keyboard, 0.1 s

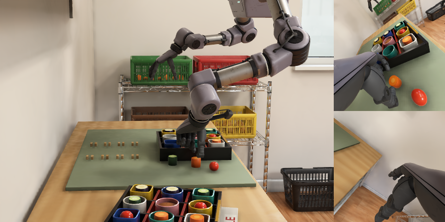R -14 288 2244, 0 100 0, -100 0 -7, 96, tips 15 -12 123, 26 105 124, 5 106 125, -16 106 122, -40 102 103. L 90 429 1417, 0 100 0, 33 0 -94, 27, tips 16 -17 109, 24 -75 109, 5 -43 74, -11 -40 66, -27 -38 60. Base. Camera 478, 0 20 98, 100 0 0

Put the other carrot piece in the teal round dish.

L> f5 x4 thumb 0 -6 0 index 0 3 0
